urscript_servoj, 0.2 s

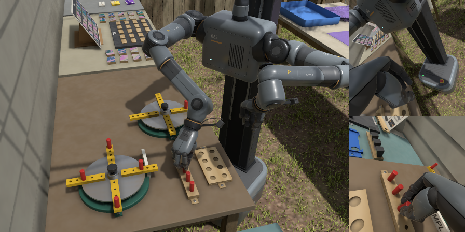R joints 92 18 -98 84 54 -64 96, 603 151 55, 1 0 -100, 100 8 1, 7, tips 16 34 124, 24 56 126, 6 60 125, -13 40 64. L joints 23 92 -12 122 135 -94 -83, 380 279 167, 0 0 -100, 58 82 0, 13, tips 17 -32 123, 25 -62 125, 6 -62 125, -13 -40 67. Torso joints 567. Base. Camera 1271 654 871, -62 -52 -58, -64 77 0
servoj([1.6121, 0.3097, -1.7073, 1.4651, 0.9366, -1.1106, 1.6814]) # right
rq_move(237) # right
set_thumb([0.016, 0.034, 0.124]) # right
set_index([0.024, 0.056, 0.126]) # right
set_middle([0.006, 0.060, 0.125]) # right
set_ring([-0.013, 0.040, 0.064]) # right
servoj([0.3986, 1.6002, -0.2017, 2.1273, 2.3539, -1.6357, -1.4477]) # left
rq_move(219) # left
set_thumb([0.017, -0.032, 0.123]) # left
set_index([0.025, -0.062, 0.125]) # left
set_middle([0.006, -0.062, 0.125]) # left
set_ring([-0.013, -0.040, 0.067]) # left
set_torso([0.567])
set_base([0.000, 0.000, 0.0000])

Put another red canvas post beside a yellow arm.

servoj([1.6258, 0.3130, -1.7224, 1.4707, 0.9474, -1.1004, 1.6904]) # right
rq_move(255) # right
set_thumb([0.018, 0.048, 0.119]) # right
set_index([0.023, 0.048, 0.123]) # right
set_middle([0.006, 0.053, 0.122]) # right
set_ring([-0.013, 0.040, 0.061]) # right
servoj([0.3959, 1.5994, -0.2034, 2.1287, 2.3506, -1.6328, -1.4493]) # left
rq_move(218) # left
set_middle([0.006, -0.061, 0.125]) # left
set_torso([0.569])
set_base([0.000, 0.000, -0.0005])
